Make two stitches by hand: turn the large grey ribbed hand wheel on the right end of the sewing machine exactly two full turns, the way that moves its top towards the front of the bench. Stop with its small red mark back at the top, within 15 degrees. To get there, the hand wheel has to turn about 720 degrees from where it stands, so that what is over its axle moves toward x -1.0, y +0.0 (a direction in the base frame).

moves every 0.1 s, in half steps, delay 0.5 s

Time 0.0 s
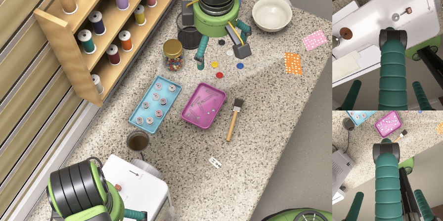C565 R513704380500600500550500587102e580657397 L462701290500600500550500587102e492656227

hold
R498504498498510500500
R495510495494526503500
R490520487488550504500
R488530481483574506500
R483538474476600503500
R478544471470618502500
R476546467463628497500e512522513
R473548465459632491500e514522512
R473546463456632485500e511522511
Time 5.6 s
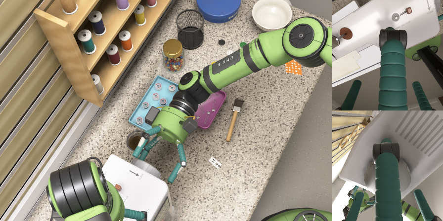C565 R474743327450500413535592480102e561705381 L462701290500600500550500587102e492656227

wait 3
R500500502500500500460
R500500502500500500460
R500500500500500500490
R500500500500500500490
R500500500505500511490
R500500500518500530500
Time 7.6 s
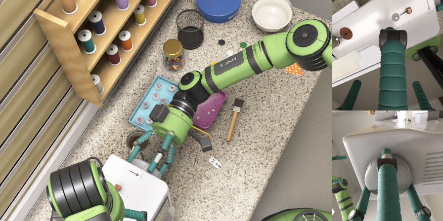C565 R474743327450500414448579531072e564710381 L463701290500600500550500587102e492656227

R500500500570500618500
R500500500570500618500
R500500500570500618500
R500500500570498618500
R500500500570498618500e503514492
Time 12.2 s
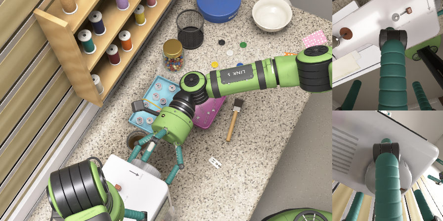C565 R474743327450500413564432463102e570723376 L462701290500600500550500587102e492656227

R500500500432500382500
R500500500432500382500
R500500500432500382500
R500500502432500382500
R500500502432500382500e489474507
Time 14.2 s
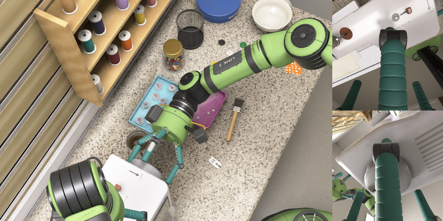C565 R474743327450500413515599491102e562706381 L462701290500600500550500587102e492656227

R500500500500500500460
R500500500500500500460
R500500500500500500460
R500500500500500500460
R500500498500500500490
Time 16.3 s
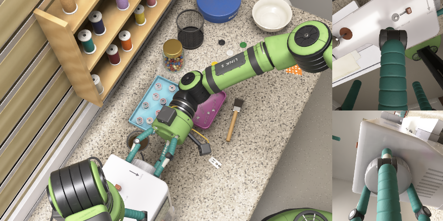C565 R474743327450500414424548544072e565712381 L463701290500600500550500587102e492656227

R500500498570498618500
R500500498570498618500
R500500498568498618500
R500500498570500618500
R498500498570500618500
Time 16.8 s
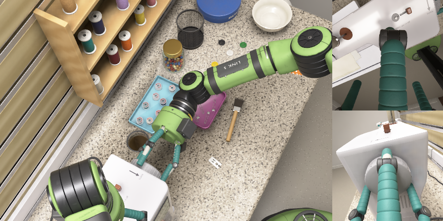C565 R474743327450500414426448543072e568717380 L463701290500600500550500587102e492656227

R498500498570500618500e503514492
R498500498570500618500
R498500498567500616500
R498500498567500616500
R498500498570500618500
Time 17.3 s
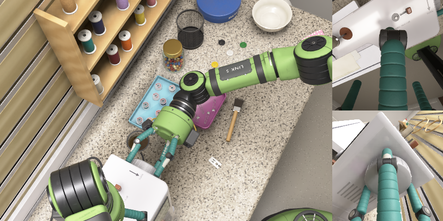C565 R474743327450500414502400499072e569721378 L462701290500600500550500587102e492656227

R498500498570500618500
R498500498570500618500
R498500498570500618500
R498500498570500618500
R500500498570500618500
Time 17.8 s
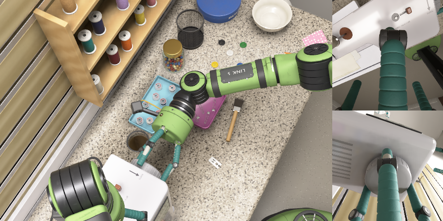C565 R474743327450500413576452456072e570725375 L463701290500600500550500587102e492656227

R500500498562500607500e501508492
R500500498552500588500
R500500498536500560500
R500500498518500532500
hold
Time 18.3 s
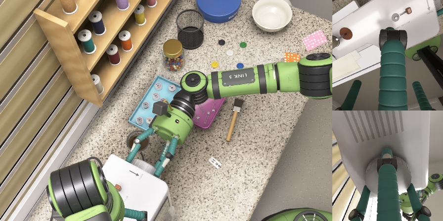C565 R474743327450500413574552457072e571729372 L463701290500600500550500587102e492656227

hold
hold
R500500498500500500530
hold
hold
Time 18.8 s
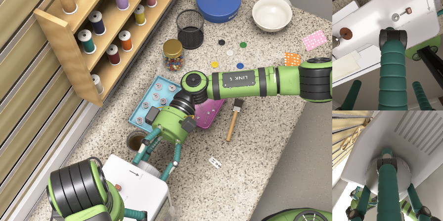C565 R474743327450500414535591480072e571729371 L463701290500600500550500587102e492656227

hold
R501500504
R511500521
R523500541
R539500568
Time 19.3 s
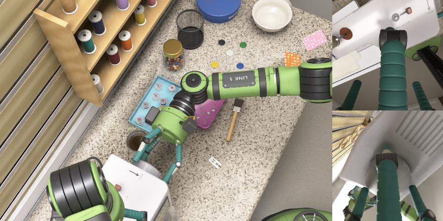C565 R474743327450500414535592480102e571729371 L462701290500600500550500587102e492656227

R549500581
R546500579
R538498564
R521498538
hold
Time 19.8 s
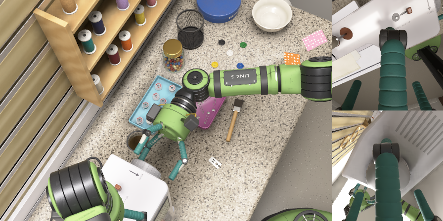C565 R476743331450500414535592480102e574730375 L462701289500600500550500587102e492656227

hold
R500500500
hold
hold
hold
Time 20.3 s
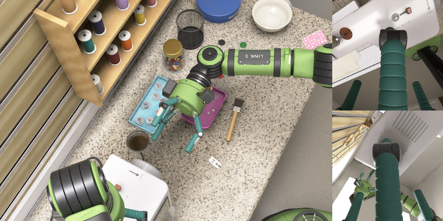C565 R485743345450500414535592480102e581729380 L463701290500600500550500587102e492656227

hold
hold
hold
hold
hold
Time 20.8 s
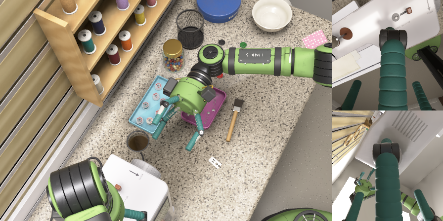C565 R485743345450500414535592480102e580729380 L463701290500600500550500587102e492656227

hold
hold
hold
hold
hold
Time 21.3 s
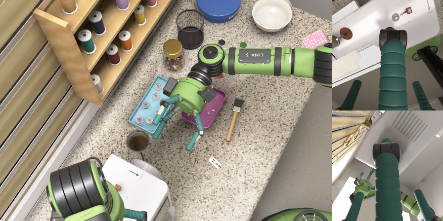C565 R485743345450500414535592480102e581729380 L462701290500600500550500587102e492656227

done
